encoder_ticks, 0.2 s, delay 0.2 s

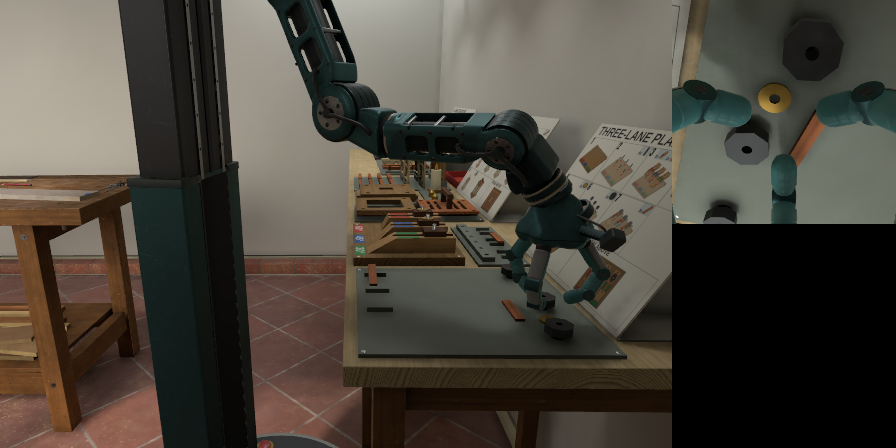R joints 23 18 73 20 -55 147, 516 -156 30, 0 0 -100, -100 -5 0, 47, tips 0 -32 136, 27 16 136, -28 16 136. Torso joints 841. Base. Camera 356 -823 321, -21 94 -26, 98 21 -1
2315,2249,2874,2277,1421,3723,47,0,-32,136,27,16,136,-28,16,136,841,0,0,2048

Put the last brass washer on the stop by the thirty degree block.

2314,2248,2842,2285,1452,3709,47,0,-32,136,28,16,136,-27,16,136,841,0,0,2048
